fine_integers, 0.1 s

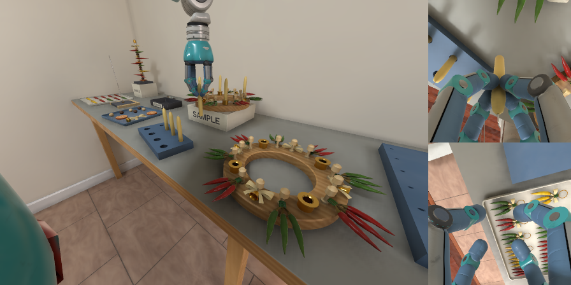R 358 -321 244, -1 0 -100, 47 -88 -1, 40, tips 0 -27 123, 26 0 123, 0 27 123, -27 0 123. L 478 374 161, -1 0 -100, 97 -24 -1, 8, tips 0 9 123, 10 0 123, 0 -12 123, -11 0 123. Base. Head 38 29. Camera 148 57 233, 69 55 -48, 62 -78 0
35763,-32095,24444,-30430,-7604,141,3994,0,-2657,12280,2641,0,12320,0,2677,12303,-2683,0,12276,47805,37370,16056,-24650,-19329,57,803,0,924,12258,1028,0,12305,0,-1219,12289,-1073,0,12303,0,0,0,6716,4985

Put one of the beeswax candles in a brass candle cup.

35791,-32108,24466,-30431,-7569,123,4004,0,-2666,12279,2652,0,12315,0,2688,12298,-2692,0,12271,48573,31524,16113,-22777,-21502,80,0,0,64,11772,-315,0,11581,0,83,11587,284,0,11578,0,0,-1,6709,4985
